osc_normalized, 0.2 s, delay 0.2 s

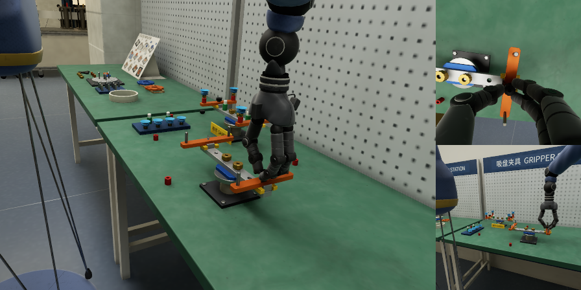R 570 -538 131, -1 -3 -100, 11 -99 3, 12, tips 0 -18 176, 15 16 178, -15 16 178. Base. Camera 152 -1046 446, 46 80 -38, 88 -48 6

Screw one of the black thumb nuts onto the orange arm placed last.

[-0.001, -0.002, 0.001, 0.001, -0.001, -0.589, 1.00, 0.000, 0.000, 0.000, 0.000, 0.000, 0.000, 0.000, 0.000, 0.000, 0.000, 0.000, 0.000]
